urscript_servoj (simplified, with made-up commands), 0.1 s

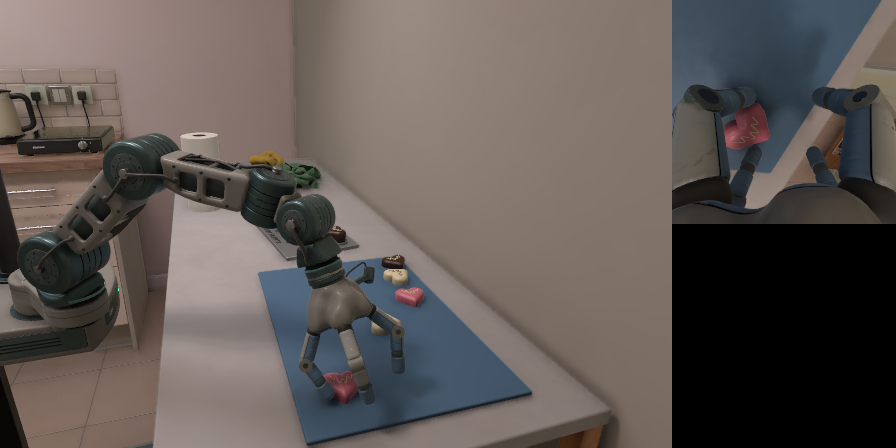R joints 59 -29 39 70 16 46 57, 610 -488 50, 24 -36 -90, -24 -92 31, 96, tips 0 -57 158, 57 0 157, 0 57 157, -57 0 158. Torso joints 577. Base. Camera 394 -1010 517, 29 89 -35, 95 -30 1
servoj([1.0241, -0.5061, 0.6809, 1.2295, 0.2849, 0.8030, 1.0030])
rq_move(103)
set_thumb([0.000, -0.057, 0.158])
set_index([0.057, 0.000, 0.157])
set_middle([0.000, 0.057, 0.157])
set_ring([-0.057, 0.000, 0.158])
set_torso([0.577])
set_base([0.000, 0.000, 0.0000])

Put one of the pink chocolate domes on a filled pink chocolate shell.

servoj([1.0425, -0.5319, 0.6956, 1.2296, 0.2856, 0.7879, 1.0116])
rq_move(102)
set_index([0.058, 0.000, 0.157])
set_middle([0.000, 0.058, 0.157])
set_ring([-0.058, 0.000, 0.158])
set_base([0.000, 0.000, -0.0001])
